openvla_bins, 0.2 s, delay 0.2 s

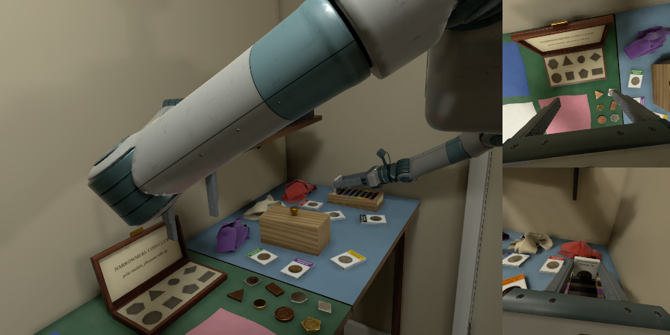R 356 57 1451, -75 18 64, 59 -29 76, 59. L -136 131 872, 8 95 29, 60 -28 75, 128. Base. Camera 589, -8 -95 -30

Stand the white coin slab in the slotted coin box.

128 130 129 128 128 128 107 128 128 128 128 128 128 255 128 128 128
